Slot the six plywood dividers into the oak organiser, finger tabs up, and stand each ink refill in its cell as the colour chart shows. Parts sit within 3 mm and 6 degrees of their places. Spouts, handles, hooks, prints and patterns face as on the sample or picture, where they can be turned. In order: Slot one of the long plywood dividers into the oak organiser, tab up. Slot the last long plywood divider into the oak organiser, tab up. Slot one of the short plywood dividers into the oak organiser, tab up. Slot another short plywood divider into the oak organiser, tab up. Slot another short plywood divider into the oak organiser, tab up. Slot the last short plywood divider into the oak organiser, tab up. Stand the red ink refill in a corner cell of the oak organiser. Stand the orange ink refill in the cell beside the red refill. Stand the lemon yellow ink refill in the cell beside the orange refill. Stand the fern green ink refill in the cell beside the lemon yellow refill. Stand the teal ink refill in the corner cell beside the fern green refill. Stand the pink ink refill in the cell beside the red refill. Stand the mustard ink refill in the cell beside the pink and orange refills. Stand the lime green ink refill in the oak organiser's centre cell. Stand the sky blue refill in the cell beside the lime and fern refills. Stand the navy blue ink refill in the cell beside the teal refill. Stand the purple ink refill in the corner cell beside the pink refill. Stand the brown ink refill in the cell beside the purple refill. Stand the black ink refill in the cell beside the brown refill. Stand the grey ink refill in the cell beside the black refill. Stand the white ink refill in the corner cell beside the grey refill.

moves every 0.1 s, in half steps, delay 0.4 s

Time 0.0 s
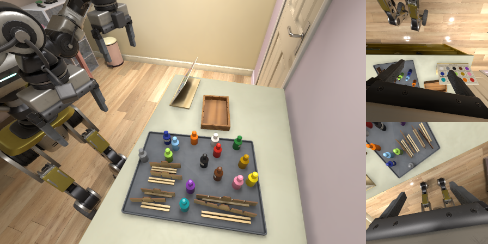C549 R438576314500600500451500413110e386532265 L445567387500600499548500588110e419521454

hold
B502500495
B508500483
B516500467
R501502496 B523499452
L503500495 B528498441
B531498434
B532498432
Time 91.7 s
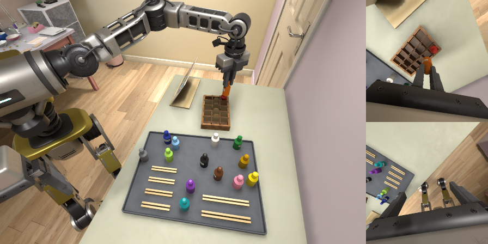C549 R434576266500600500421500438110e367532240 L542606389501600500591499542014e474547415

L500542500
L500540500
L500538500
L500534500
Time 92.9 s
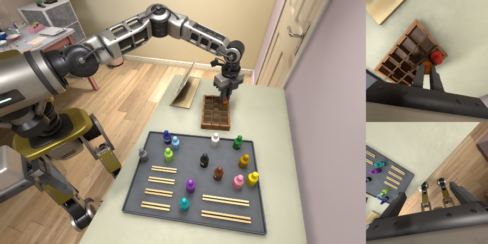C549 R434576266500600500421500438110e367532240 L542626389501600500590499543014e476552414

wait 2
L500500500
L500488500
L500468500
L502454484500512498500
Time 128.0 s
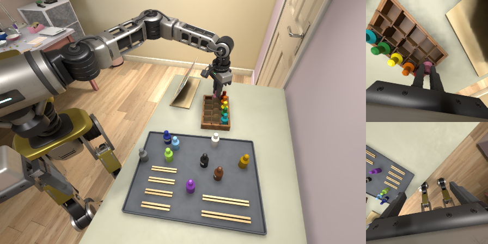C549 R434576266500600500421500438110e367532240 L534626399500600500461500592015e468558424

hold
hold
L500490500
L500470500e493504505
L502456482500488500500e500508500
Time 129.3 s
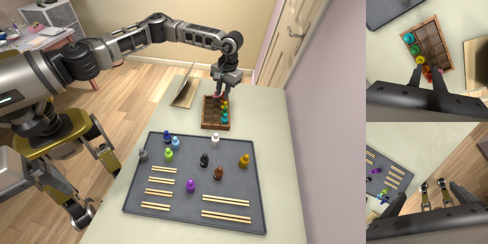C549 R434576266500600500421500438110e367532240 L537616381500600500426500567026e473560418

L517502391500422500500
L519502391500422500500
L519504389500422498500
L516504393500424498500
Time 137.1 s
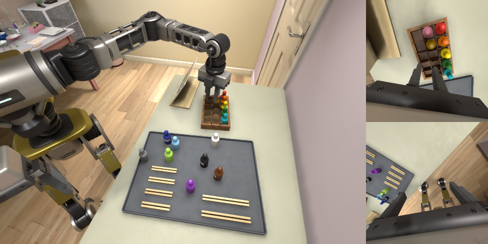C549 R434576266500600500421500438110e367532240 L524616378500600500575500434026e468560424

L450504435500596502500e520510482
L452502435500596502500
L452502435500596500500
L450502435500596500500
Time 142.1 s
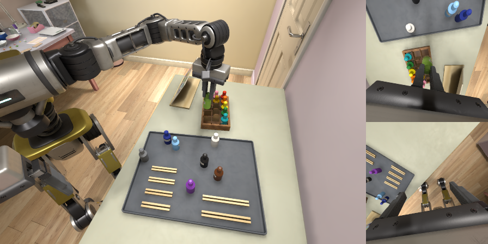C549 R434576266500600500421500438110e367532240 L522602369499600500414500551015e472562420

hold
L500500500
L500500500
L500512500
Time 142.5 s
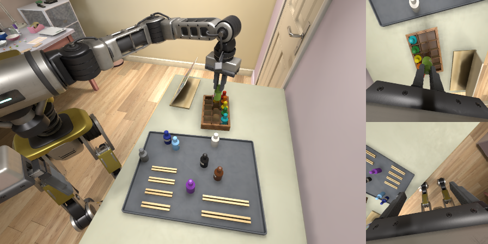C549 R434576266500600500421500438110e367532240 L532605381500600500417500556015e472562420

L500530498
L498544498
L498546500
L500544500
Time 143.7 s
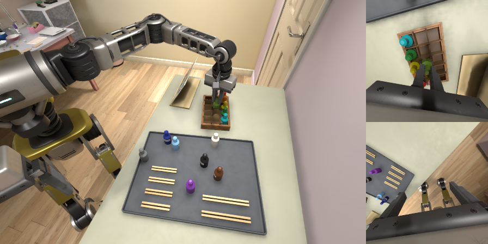C549 R434576266500600500421500438110e367532240 L532623381500600500417500556015e471561421

hold
L500500500500500502511
hold
hold
hold
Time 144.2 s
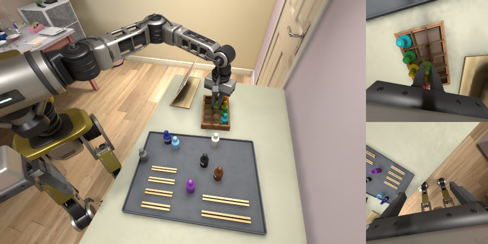C549 R434576266500600500421500438110e367532240 L532626381501600500417500556015e472561420

L500488500
L500468500
L487456487500494498500
L463456462500480500500e495504508
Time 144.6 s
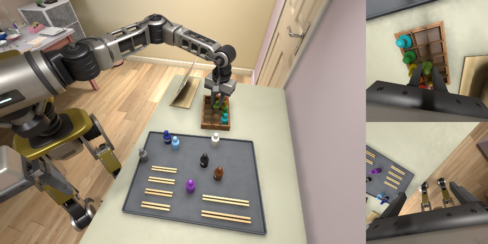C549 R434576266500600500421500438110e367532240 L532626381500600500417500556026e472561420

L444470440500468500500e498508504
L433490425500460500500
L425502420500456500500
L424504416500454500500
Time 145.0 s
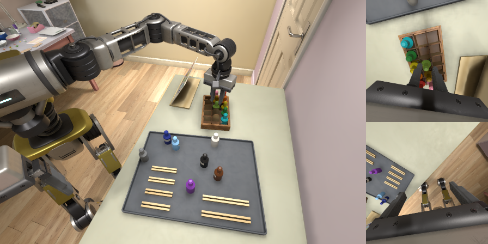C549 R434576266500600500421500438110e367532240 L531620380500600500416500554026e471561421

L424504418500454500500
L424504418500454500500
L426504418498456502500
L427504423498458502500
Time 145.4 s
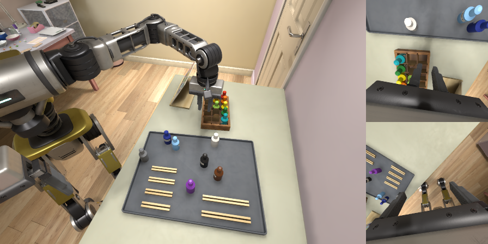C549 R434576266500600500421500438110e367532240 L515617363500600500403500525026e471562421

L440504436500464500500
L456502454500472500500
L475502471498482502500
L489500489
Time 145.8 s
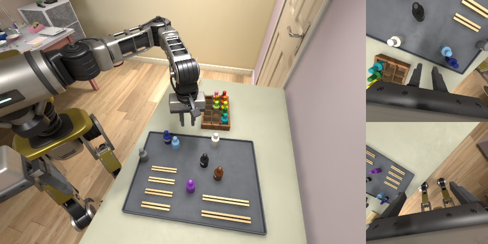C549 R434576266500600500421500438110e367532240 L498617345500600500400500492026e476562415

L498500498
hold
hold
hold
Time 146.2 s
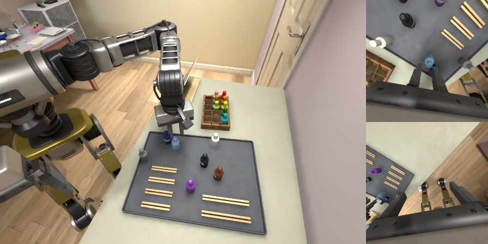C549 R434576266500600500421500438110e367532240 L490618336500600500403500475026e482563408

L494512501
L488524501
L490528499
L498528500500500498500
L500528500
L500524500
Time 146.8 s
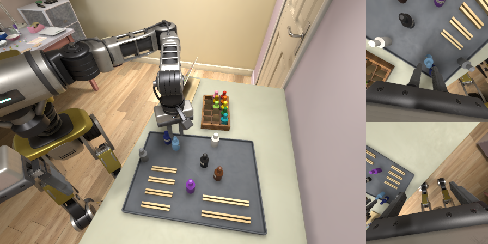C549 R434576266500600500421500438110e367532240 L489619336499600500403499475026e482563408

L500514500
hold
hold
L500500500500500500474
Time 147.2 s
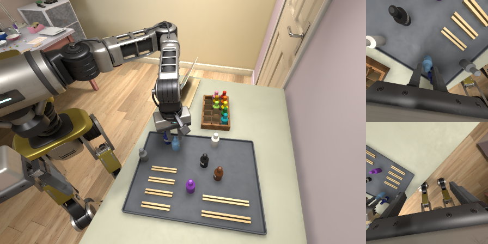C549 R434576266500600500421500438110e367532240 L488625336500600500403500475026e482564408

hold
hold
hold
L500496500
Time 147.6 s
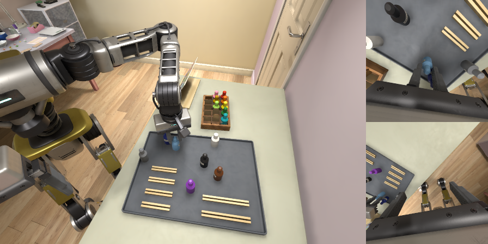C549 R434576266500600500421500438110e367532240 L488627336500600500403500475026e482564408

L500478500
L500454500
L500430500
L502414500500496500500
L511414509500480500500
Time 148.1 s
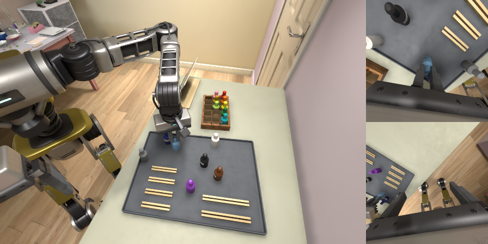C549 R434576266500600500421500438110e367532240 L488627336500600500403500475014e482564408

L522426520502458502500
L537456532502432502500
L546486539500414500500
L548500541500408498500
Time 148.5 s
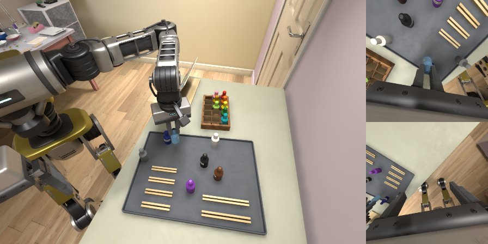C549 R434576266500600500421500438110e367532240 L488612336500600500404500474014e481563408

L548500541500408498500
Re502500500 L550500541500408498500e486506517
L550500543500408500500
L548500541500408500500
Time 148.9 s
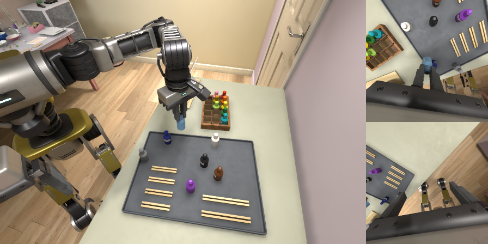C549 R434576266500600500421500438110e367532240 L495602343499600500426499433014e479562412

L548500543502406500500
L550500541502406498500
L548500541502408498500
L548500541500408498500
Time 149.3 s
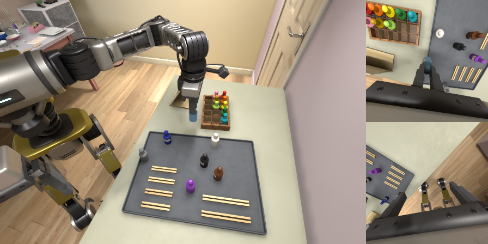C549 R434576266500600500421500438110e367532240 L506602352500600499487499401014e476562416

L548500543500408498500
L548500543500408500500
L546502539500412500500
L537510530500432498500
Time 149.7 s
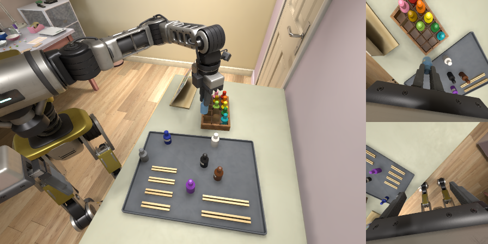C549 R434576266500600500421500438110e367532240 L517602361500600500555500416014e475562417

L522520518502456498500
L509516509502478500500
hold
hold
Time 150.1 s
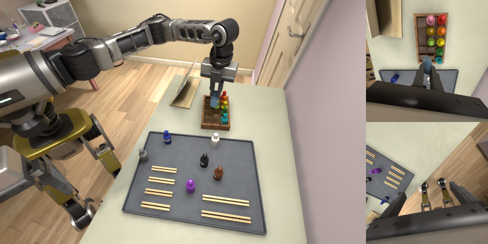C549 R434576266500600500421500438110e367532240 L528602370499600500595500470014e475562417

hold
hold
L500520500
L500540500498502500500
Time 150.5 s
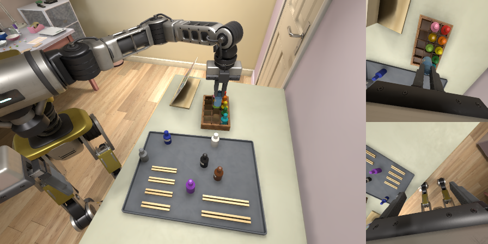C549 R434576266500600500421500438110e367532240 L531605373500600500600500491014e475561417

L500548502
L500544500
L500542500e502506500
L500540500e502506500
L500536500e502502500
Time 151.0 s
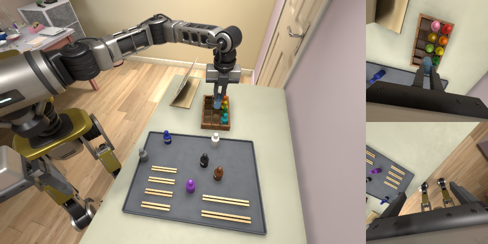C549 R434576266500600500421500438110e367532240 L531610372500600500600500490014e474561417

L500532500e502500500
L500528500e504502498
L500522500e502502498
L500512500
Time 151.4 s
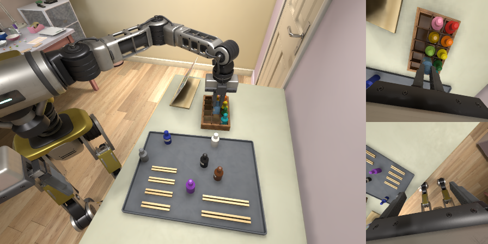C549 R434576266500600500421500438110e367532240 L531619372500600500599500490014e474562418

hold
hold
L500500502500500500512
hold
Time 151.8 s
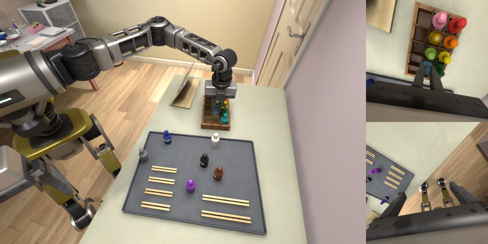C549 R434576266500600500421500438110e367532240 L531625372500600500599500490014e474562417

hold
hold
L500496500
L500476500
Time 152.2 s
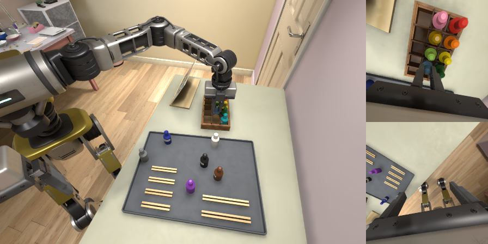C549 R434576266500600500421500438110e367532240 L531626373500600500599500490027e474562417

L496458496500506500500
L477456486500532500500
L458464476500560500500
L445480468500580500500
L437494464500590500500
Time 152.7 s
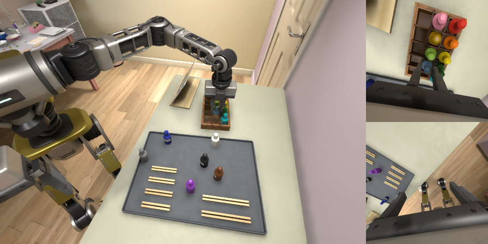C549 R434576266500600500421500438110e367532240 L531624373500600499599500490026e474562418

L435502462500592500500e493504509
L435504462500592502500e495506506
L437502464500594502500e498504502
L435502464500594502500
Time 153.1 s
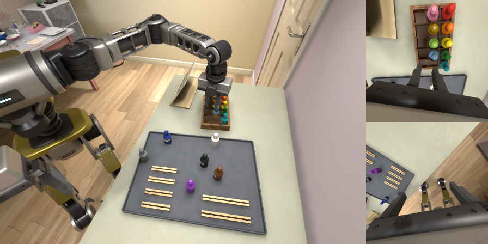C549 R434576266500600500421500438110e367532240 L523616368500600500588500452026e472562420

L435504462500592500500
L437504462500592500500
L437502462500594502500
L435502462500594502500
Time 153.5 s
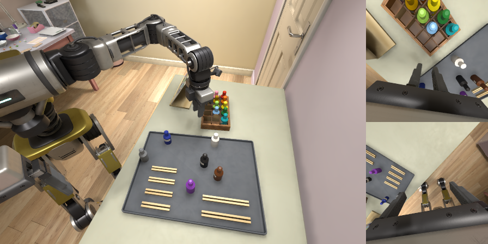C549 R434576266500600500421500438110e367532240 L509617360500600500535500406026e471562421

L437502464500590502500
L441502466500586500500
L452502473500568500500
L468502481500546502500
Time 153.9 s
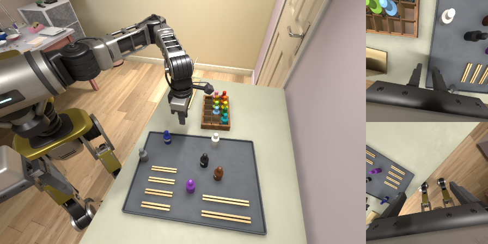C549 R434576266500600500421500438110e367532240 L494617351500600500466500406026e472562420

L483502490500524502500
hold
hold
hold
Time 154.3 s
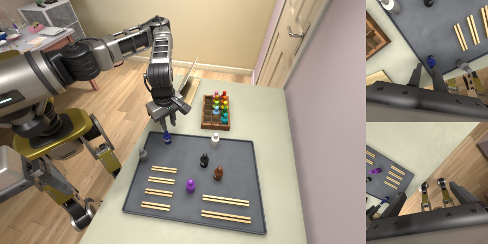C549 R434576266500600500421500438110e367532240 L482618344501600500418501443026e475562416

L500512500
L498524502
L498530502
L500528502
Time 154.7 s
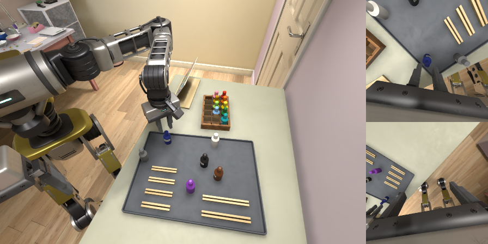C549 R434576266500600500421500438110e367532240 L480618343500600500412500453026e476562415

L500526500
L500524500
L500514500
hold
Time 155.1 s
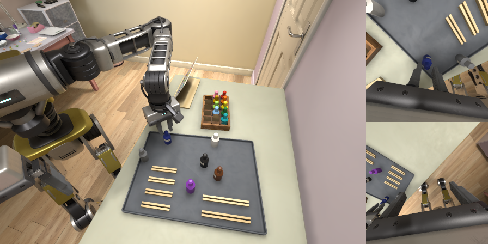C549 R434576266500600500421500438110e367532240 L479623343500600500412500452026e476562415

hold
L500500500500500500474
hold
hold
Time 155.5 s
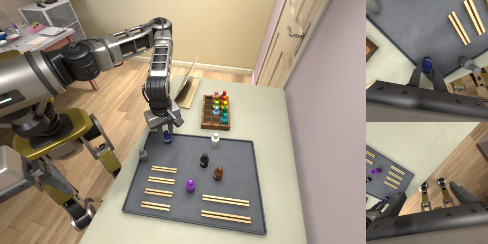C549 R434576266500600500421500438110e367532240 L479627343500600500412500452026e477562415

hold
L500496500
L500478500
L500454500
L500430500
L504414502500504500500
